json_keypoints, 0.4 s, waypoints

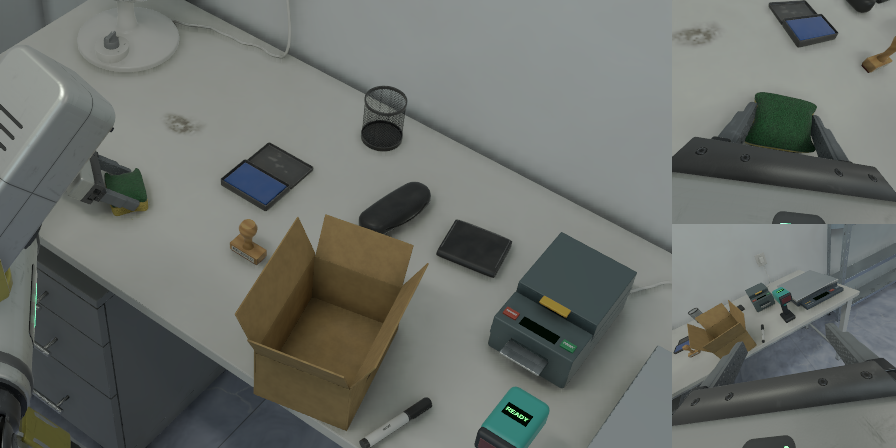R 361 -320 1078, 86 40 -33, 40 -91 -5, 110. L 215 515 805, 77 11 -63, 15 -99 0, 73. Camera 299 -948 2250, 14 67 -73, 99 -14 6
{"right": {"points": [258.2, -367.2, 1118.1, 334.8, -260.3, 1081.4, 387.1, -379.2, 1075.1]}, "left": {"points": [123.3, 501.8, 880.4, 222.3, 469.2, 804.7, 208.4, 561.6, 804.5]}}

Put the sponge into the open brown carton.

{"right": {"points": [258.4, -368.1, 1117.7, 335.0, -261.2, 1081.0, 387.3, -380.1, 1074.6]}, "left": {"points": [120.6, 500.0, 891.7, 218.9, 468.3, 815.3, 205.1, 559.3, 815.1]}}
